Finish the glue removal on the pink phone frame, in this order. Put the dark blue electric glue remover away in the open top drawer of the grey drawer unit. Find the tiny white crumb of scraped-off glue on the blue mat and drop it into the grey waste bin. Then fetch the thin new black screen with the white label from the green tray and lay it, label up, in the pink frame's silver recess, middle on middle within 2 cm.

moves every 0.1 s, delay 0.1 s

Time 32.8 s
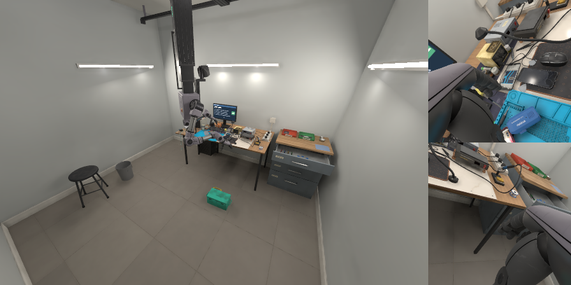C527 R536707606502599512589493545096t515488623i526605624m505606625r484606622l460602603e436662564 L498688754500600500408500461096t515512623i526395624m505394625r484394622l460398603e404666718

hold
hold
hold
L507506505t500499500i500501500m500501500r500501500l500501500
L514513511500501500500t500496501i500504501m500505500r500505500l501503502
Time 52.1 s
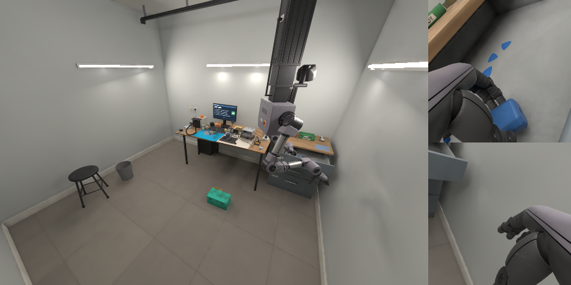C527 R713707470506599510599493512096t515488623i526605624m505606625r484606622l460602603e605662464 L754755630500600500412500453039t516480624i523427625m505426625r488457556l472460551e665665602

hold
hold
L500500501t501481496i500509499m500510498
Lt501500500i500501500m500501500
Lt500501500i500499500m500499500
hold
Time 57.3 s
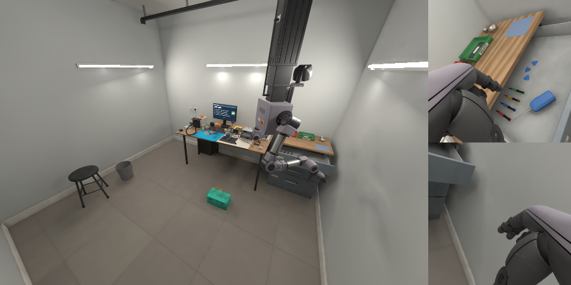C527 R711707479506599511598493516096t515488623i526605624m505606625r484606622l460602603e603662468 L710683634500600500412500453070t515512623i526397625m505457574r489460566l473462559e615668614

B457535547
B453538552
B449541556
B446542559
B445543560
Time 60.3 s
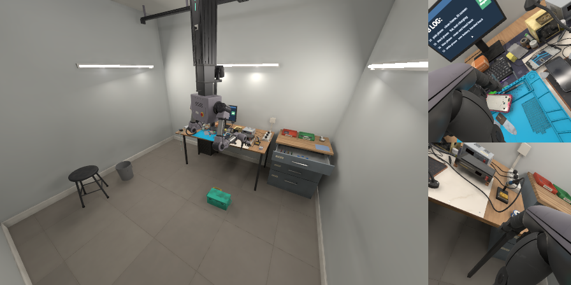C527 R586708616498599512567493574096t515488623i526605624m505606625r484606622l460602603e509662541 L489683738500600500460500408070t515512623i526397625m505457574r489460566l473462559e428668662

B481539512
B485532510
B489523507
B494514504
hold
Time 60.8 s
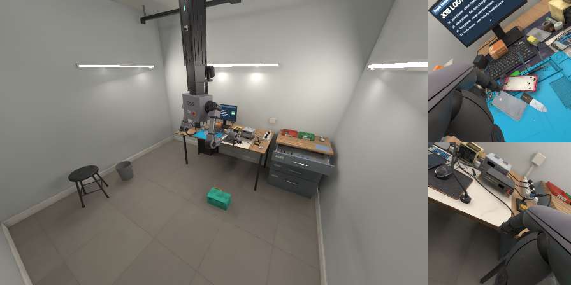C527 R565708629497599512564493577096t515488623i526605624m505606625r484606622l460602603e492662550 L464683746500600500464500407070t515512623i526397625m505457574r489460566l473462559e405668668

hold
hold
hold
hold
hold
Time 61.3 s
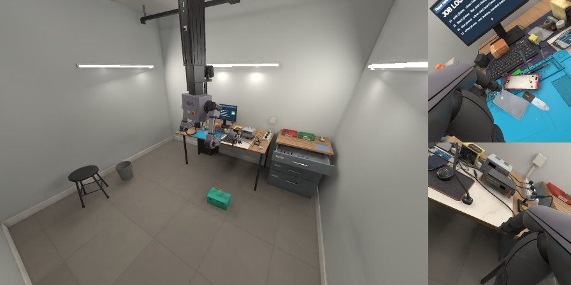C527 R565707629497599512564493577096t515488623i526605624m505606625r484606622l460602603e491662551 L463683746500600500464500407070t515512623i526397625m505457574r489460566l473462559e404668669

hold
L502510503500497500500t501498501i500502501
L503522506500493500500t500495501i499506500
L506534509500489500500t500492501i499509500
L507540512500487500500t500490501i499510500
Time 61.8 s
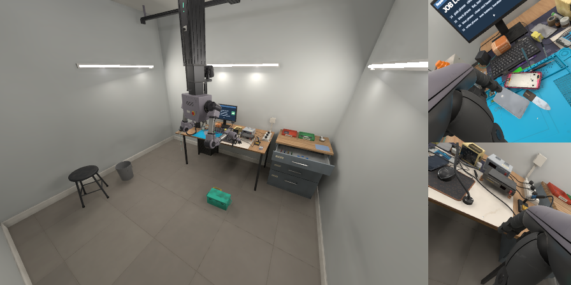C527 R565707629497599512564493577096t515488623i526605624m505606625r484606622l460602603e491662551 L463688748500600500469499405067t515510624i525400626m505457574r489460566l473462559e406669667

L508546513501486500500t500489501i499509497
L508550514501484500500t500492500i499510492
L508550514501484500500i500510488
L508550515501484500500t500499496i500509487
L508546514501485500500t500495492i499509492
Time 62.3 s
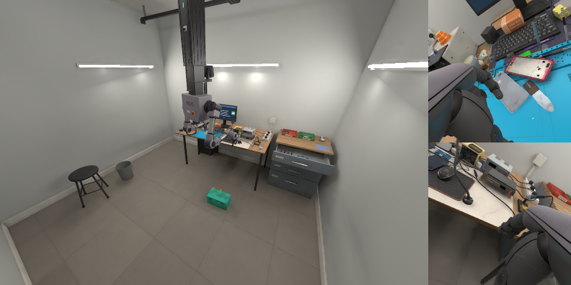C527 R565707629497599512564493577096t515488623i526605624m505606625r484606622l460602603e491662551 L467712755500600499495499400044t515496625i524418618m505457574r489460566l473462559e417670666

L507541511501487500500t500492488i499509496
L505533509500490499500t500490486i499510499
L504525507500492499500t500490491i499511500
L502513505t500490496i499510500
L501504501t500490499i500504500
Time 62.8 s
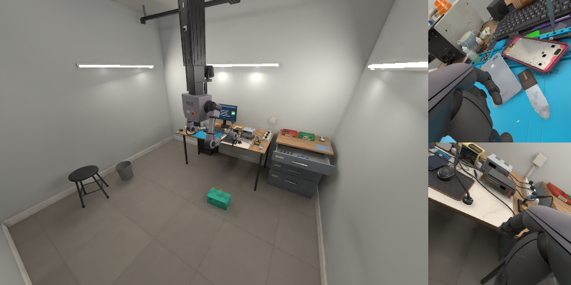C527 R565707629497599512564493577096t515488623i526605624m505606625r484606622l460602603e491662551 L470732761500600499516499401024t515484609i523434609m505457574r489460566l473462559e426670672

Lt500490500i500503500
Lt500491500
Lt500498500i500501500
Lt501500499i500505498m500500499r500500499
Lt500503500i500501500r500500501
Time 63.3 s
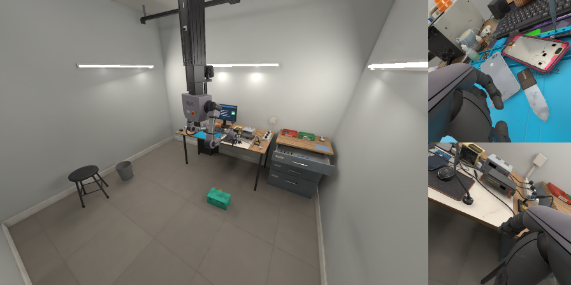C527 R565707629497599512564493577096t515488623i526605624m505606625r484606622l460602603e491662551 L471733761500600500517500401007t515470609i522440610m505457574r489460566l473462559e427670672

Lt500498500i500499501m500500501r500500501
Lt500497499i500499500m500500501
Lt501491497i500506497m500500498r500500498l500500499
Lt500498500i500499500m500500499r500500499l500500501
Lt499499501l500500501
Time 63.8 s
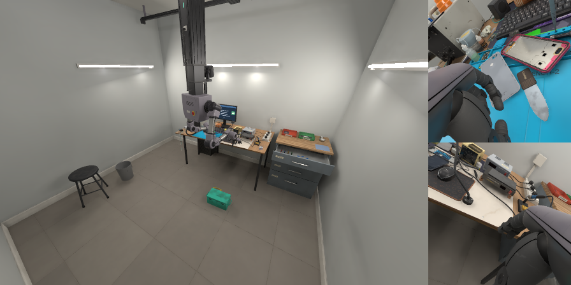C527 R565707629497599512564493577096t515488623i526605624m505606625r484606622l460602603e491662551 L471733761500600500517500401004t516468607i522443608m505457574r489460566l473462559e427670672

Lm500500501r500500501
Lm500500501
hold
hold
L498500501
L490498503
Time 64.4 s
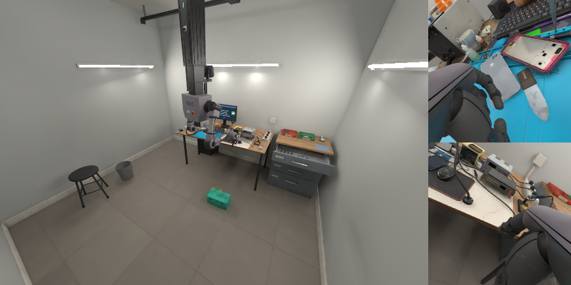C527 R565707629497599512564493577096t515488623i526605624m505606625r484606622l460602603e491662551 L471733761500600500517500401004t515467608i522440609m505457574r489460566l473462560e427670672

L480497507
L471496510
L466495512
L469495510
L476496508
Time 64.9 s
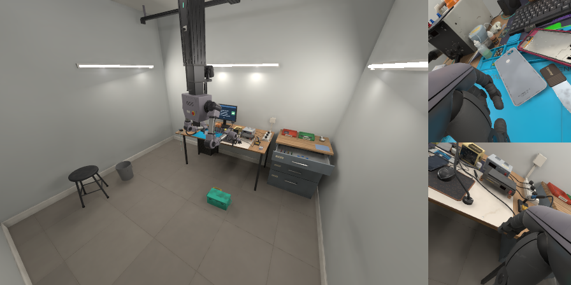C527 R565707629497599512564493577096t515488623i526605624m505606625r484606622l460602603e491662551 L458731765500600500517500401004t515467608i522440609m505457574r489460566l473462560e416669675

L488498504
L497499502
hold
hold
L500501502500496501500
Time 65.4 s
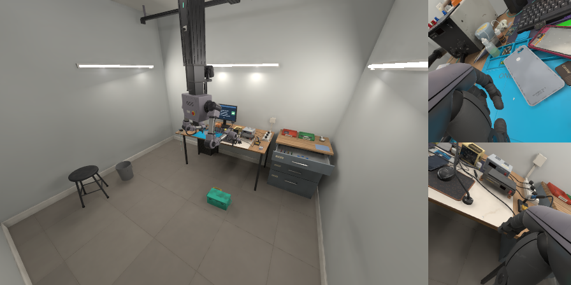C527 R565707629497599512564493577096t515488623i526605624m505606625r484606622l460602603e491662551 L453730767500600500517500401004t515467608i522440609m505457574r489460566l473462560e410669676

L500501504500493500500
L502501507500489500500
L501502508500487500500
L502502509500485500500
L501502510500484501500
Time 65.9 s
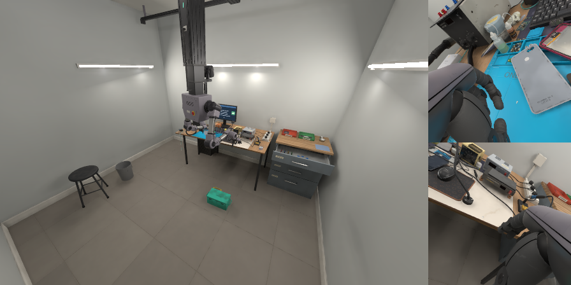C527 R565707629497599512564493577096t515488623i526605624m505606625r484606622l460602603e491662551 L453731770501600500534499406004t515467608i522440609m505457574r489460566l473462560e415669679

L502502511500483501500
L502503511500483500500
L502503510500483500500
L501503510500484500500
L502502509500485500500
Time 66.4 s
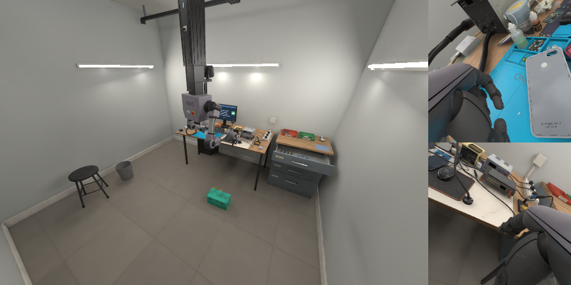C527 R565707629497599512564493577096t515488623i526605624m505606625r484606622l460602603e491662551 L454732775500600500561499421004t515467608i522440609m505457574r489460566l473462560e425668687

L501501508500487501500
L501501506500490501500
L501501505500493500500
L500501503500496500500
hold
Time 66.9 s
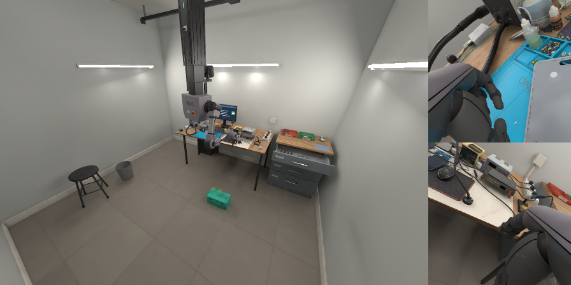C527 R565707629497599512564493577096t515488623i526605624m505606625r484606622l460602603e491662551 L455733779500600500575500434004t515467608i522440609m505457574r489460566l473462560e433665694

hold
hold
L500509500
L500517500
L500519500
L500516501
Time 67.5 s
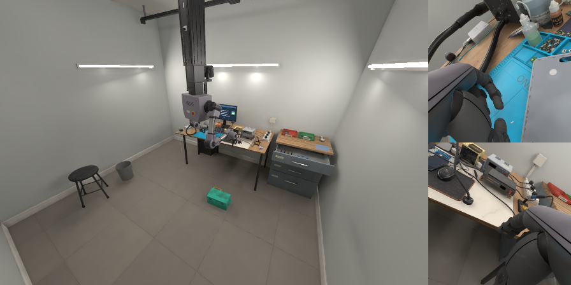C527 R565707629497599512564493577096t515488623i526605624m505606625r484606622l460602603e491662551 L455737779500600500576500435004t515467608i522440609m505457574r489460566l473462560e434665695

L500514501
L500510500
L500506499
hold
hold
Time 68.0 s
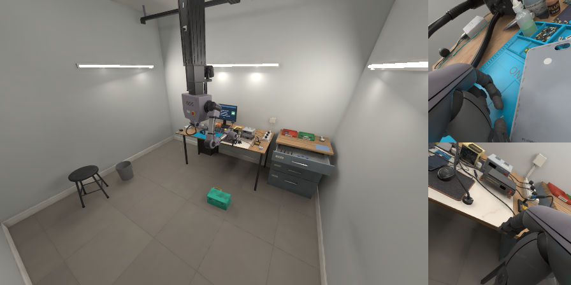C527 R565707629497599512564493577096t515488623i526605624m505606625r484606622l460602603e491662551 L455743779500600500576500435004t515467608i522440609m505457574r489460566l473462560e437663697

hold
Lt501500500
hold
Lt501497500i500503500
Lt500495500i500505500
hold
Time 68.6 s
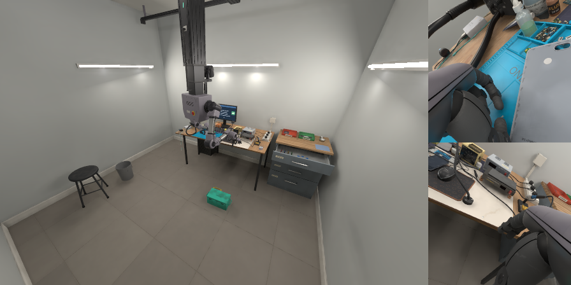C527 R565707629497599512564493577096t515488623i526605624m505606625r484606622l460602603e491662551 L455743779500600500576500435002t516466608i522441609m505457574r489460566l473462560e437664696

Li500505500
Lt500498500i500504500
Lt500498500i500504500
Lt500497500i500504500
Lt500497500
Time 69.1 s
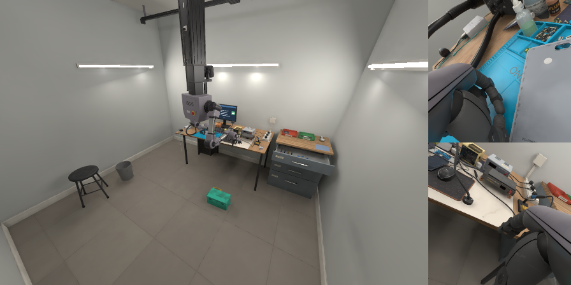C527 R565707629497599512564493577096t515488623i526605624m505606625r484606622l460602603e491662551 L455743779500600500576500435000t516461608i521448609m505457574r489460566l473462560e437664696

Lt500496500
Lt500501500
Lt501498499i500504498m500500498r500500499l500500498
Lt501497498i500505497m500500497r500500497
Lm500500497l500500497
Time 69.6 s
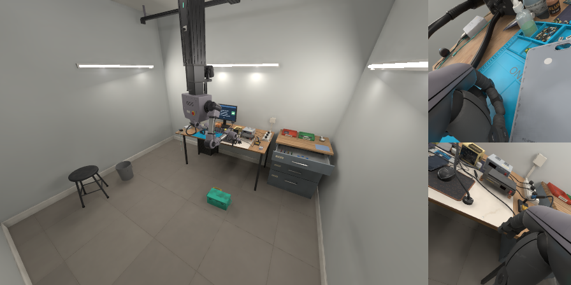C527 R565707629497599512564493577096t515488623i526605624m505606625r484606622l460602603e491662551 L455743779500600500576500435000t516460608i521449609m505457573r489460565l473462559e437664696

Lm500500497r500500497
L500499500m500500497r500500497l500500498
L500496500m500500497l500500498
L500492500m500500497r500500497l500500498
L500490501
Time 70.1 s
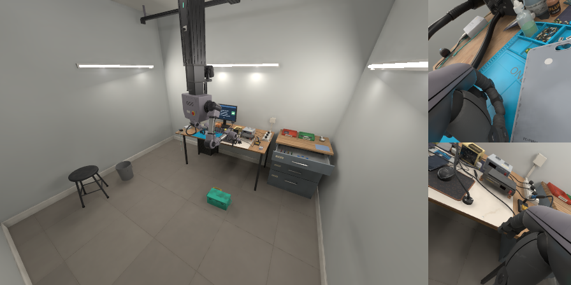C527 R565707629497599512564493577096t515488623i526605624m505606625r484606622l460602603e491662551 L455742779500600500576500435000t516460608i521449609m505457568r489460561l473462555e436664696

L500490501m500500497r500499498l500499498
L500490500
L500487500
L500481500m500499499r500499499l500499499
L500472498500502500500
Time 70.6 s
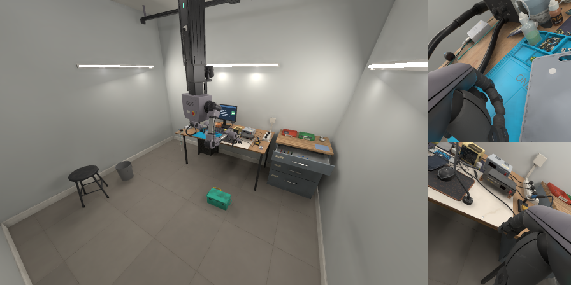C527 R565707629497599512564493577096t515488623i526605624m505606625r484606622l460602603e491662551 L455736779500600500576500435000t516460608i521449609m505457565r488459558l473461553e434665695

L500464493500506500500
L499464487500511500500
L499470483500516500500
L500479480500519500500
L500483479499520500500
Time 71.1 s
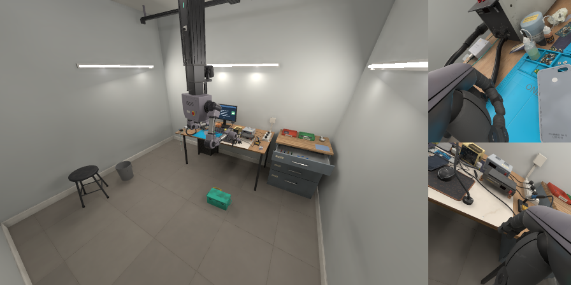C527 R565707629497599512564493577096t515488623i526605624m505606625r484606622l460602603e491662551 L454719774500600500562500422000t516460608i521449609m505456564r488458557l472461552e425668687

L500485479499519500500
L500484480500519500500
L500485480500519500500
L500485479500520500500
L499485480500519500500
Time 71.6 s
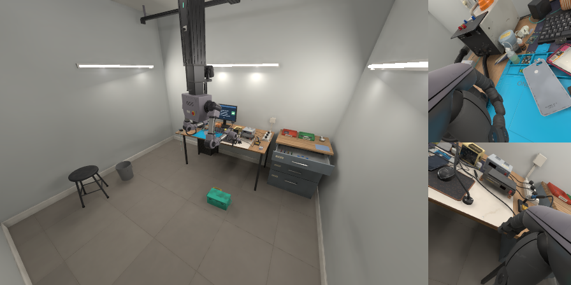C527 R565707629497599512564493577096t515488623i526605624m505606625r484606622l460602603e491662551 L454710763500600500531500405000t516460608i521449609m505456564r488458557l472461552e413669675

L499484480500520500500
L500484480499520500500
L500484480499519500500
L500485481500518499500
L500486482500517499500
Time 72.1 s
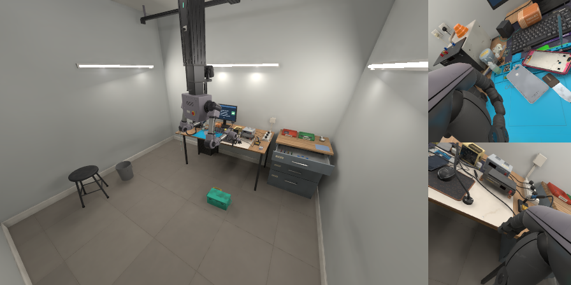C527 R565707629497599512564493577096t515488623i526605624m505606625r484606622l460602603e491662551 L454702752499600500495500400000t516460608i521449609m505456564r488458557l472461552e402668666

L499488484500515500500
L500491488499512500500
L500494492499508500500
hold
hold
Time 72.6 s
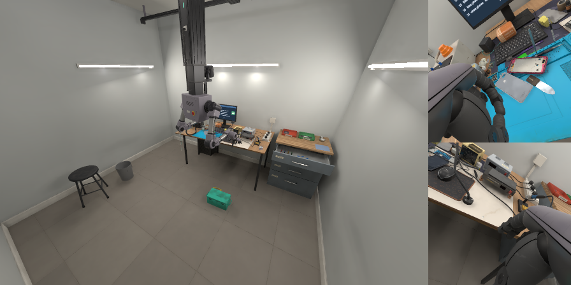C527 R565707629497599512564493577096t515488623i526605624m505606625r484606622l460602603e491662551 L454697745499600500474500403000t516460608i521449609m505456564r488458557l472461552e394665663

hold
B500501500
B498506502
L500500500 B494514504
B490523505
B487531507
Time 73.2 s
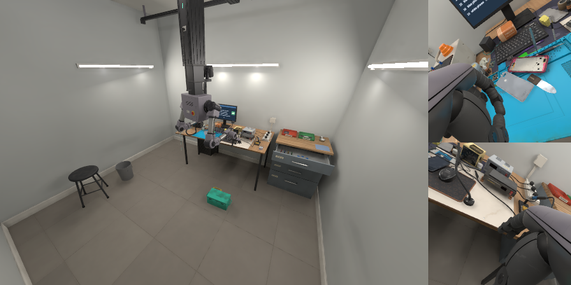C527 R563707631497599512563493577096t515488623i526605624m505606625r484606622l460602603e489662552 L452697746500600500474500403000t516460608i521449609m505456564r488458557l472461552e391665664

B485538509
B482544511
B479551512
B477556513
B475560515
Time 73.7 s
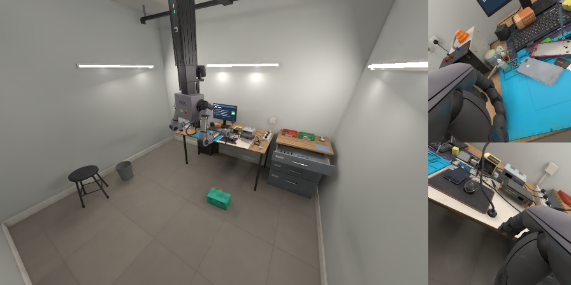C527 R541707643497599511561493579096t515488623i526605624m505606625r484606622l460602603e470662562 L426697755500600500477500403000t516460608i521449609m505456564r488458557l472461552e369665670

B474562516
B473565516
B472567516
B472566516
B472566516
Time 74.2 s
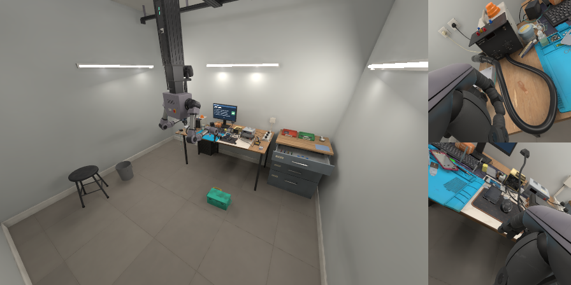C527 R505708662496599511556493582096t515488623i526605624m505606625r484606622l460602603e440662577 L384696767499600500483500401000t516460608i521449609m505456564r488458557l472461552e332665679

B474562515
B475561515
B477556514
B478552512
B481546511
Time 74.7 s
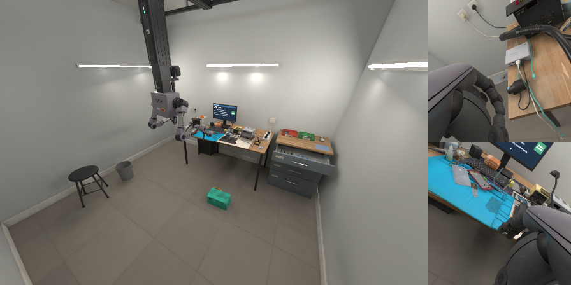C527 R469708678495599511551493586096t515488623i526605624m505606625r484606622l460602603e408662590 L342696776500600500488500401000t516460608i521449609m505456564r488458557l472461552e295665685

B484540510
B487533508
B489526506
B492518504
B496511503
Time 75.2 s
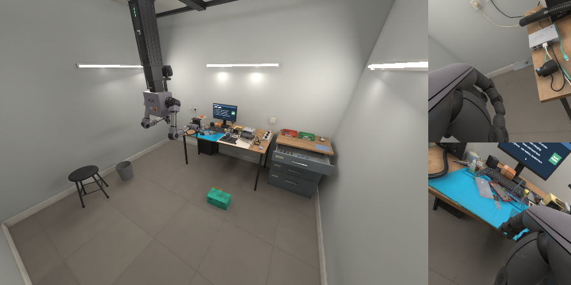C527 R447708687495599511548493587096t515488623i526605624m505606625r484606622l460602603e389662596 L317696780499600500492500400000t516460608i521449609m505456564r488458557l472461552e273665688

B499505502
B500507505
B500515511
B500525518
B500534524
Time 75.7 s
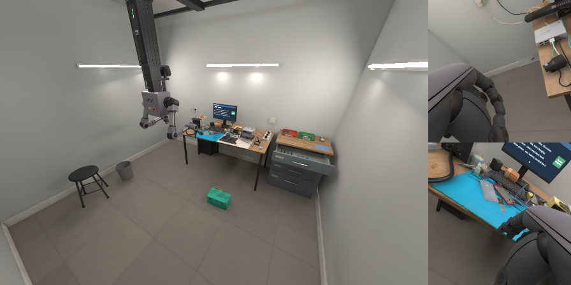C527 R443707691495599511547493588096t515488623i526605624m505606625r484606622l460602603e385662599 L311697781500600500494500400000t516460608i521449609m505456564r488458557l472461552e267665689

B500542530
B499549535
B499554539
B499561544
B499564546
